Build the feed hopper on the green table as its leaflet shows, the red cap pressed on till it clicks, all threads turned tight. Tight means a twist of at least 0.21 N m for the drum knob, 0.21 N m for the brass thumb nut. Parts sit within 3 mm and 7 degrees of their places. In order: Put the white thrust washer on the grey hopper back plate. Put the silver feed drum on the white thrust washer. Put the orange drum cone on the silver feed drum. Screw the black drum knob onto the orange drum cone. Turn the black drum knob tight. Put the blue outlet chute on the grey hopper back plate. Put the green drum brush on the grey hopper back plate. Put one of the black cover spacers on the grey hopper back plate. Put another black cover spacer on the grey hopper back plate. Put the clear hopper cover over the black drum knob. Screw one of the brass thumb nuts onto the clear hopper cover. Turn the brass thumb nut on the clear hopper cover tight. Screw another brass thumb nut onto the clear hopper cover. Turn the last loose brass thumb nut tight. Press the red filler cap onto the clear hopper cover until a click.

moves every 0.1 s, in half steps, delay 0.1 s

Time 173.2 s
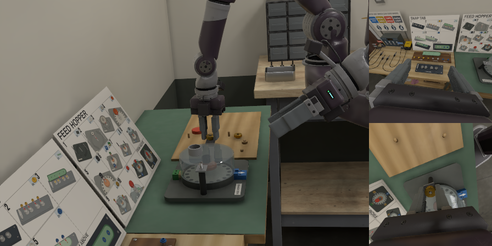C521 R505652616500600500584500446027e534530617 L531594475414551500513522597094e598505506

R503498503500618500500
R503498503499618502500
R503498503499616502500
R503498503500616500500
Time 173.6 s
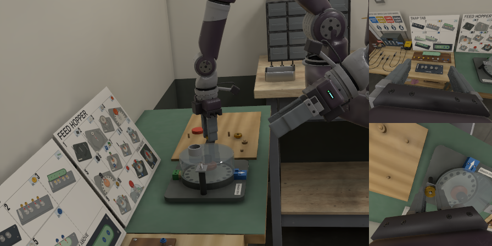C521 R505652616500600500526500403027e534530617 L531594475414551500513522597094e598505506

R503498503498618499500
R503498503498618499500
R503498503500616500500
R503498503500616500500
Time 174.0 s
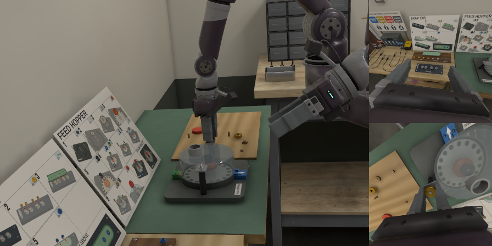C521 R505652616500600500446500416027e534530617 L531594475414551500513522597094e598505506

R503498503499618502500
R503496503499616502500
R503496503499616502500
R503496503500616500500
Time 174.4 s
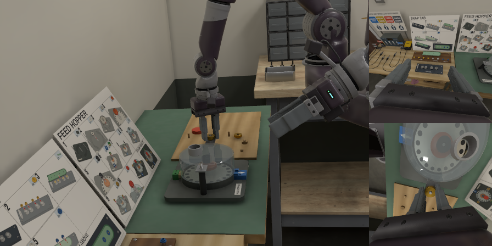C521 R505652616500600500400500494027e534530617 L531594475414551500513522597094e598505506

R503496503500616500500
R503496503499618502500
R503496503499618502500
R503496503500618500500
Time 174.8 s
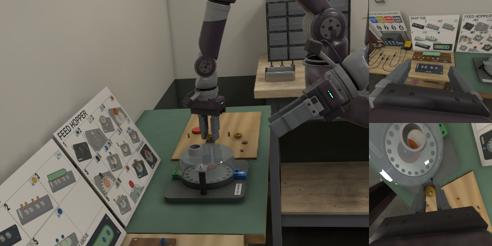C521 R505652616500600500421500562027e534531617 L531594475414551500513522597094e598505506

R503496503500592500500
R503496503500548500500
hold
hold
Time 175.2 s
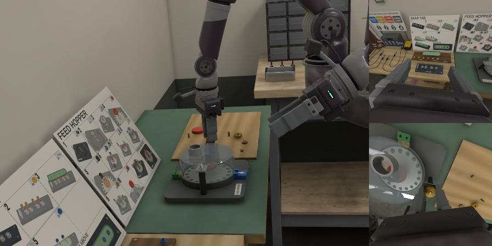C521 R505652616500600500473500596027e534531617 L531594475414551500513522597094e598505506

hold
R503496503500500500511
hold
hold
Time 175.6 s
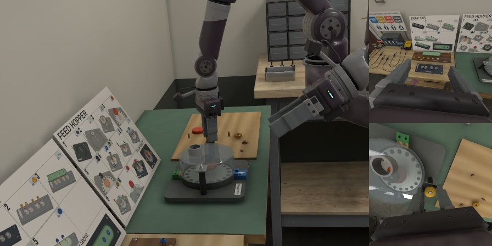C521 R505652616500600500473500596038e534530617 L531594475414551500513522597094e598505506

hold
R500500500500474500500
R500500500500430500500
R502498501500398500500
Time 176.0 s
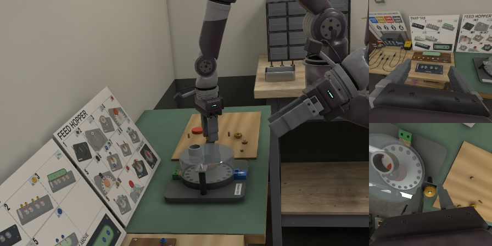C521 R505652616500600500452500588038e534531617 L531594475414551500513522597094e598505506

R504498501500386500500
R504498501500384500500
R502498501500384500500
R500498500500384500500
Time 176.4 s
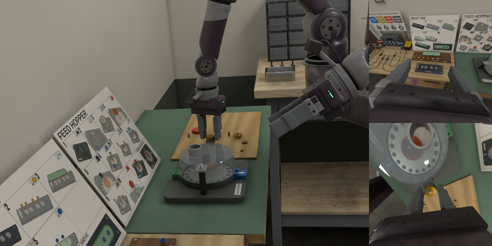C521 R505652616500600500403500524038e534530617 L531594475414551500513522597094e598505506

R502498501500384500500
R502498501500386500500
R502498501500386500500
R502500501500384500500
